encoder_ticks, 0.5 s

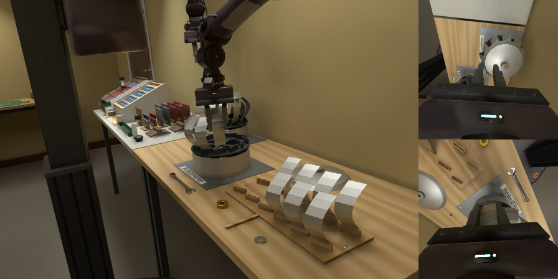R joints 81 31 -111 120 -72 -21 119, 318 -90 947, 2 -1 -100, -85 52 -2, 34. L joints 130 53 -138 96 -74 21 35, 496 359 1131, 0 0 -100, 100 0 0, 22. Torso joints 867. Base. Camera -113 -897 1183, 42 86 -29, 88 -46 -8
2970,2396,789,3414,1231,1812,3404,34,3526,2654,482,3136,1207,2290,2451,22,867,0,0,2048

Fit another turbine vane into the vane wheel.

2955,2349,795,3362,1238,1815,3386,22,3527,2654,482,3137,1207,2290,2452,22,867,0,0,2048
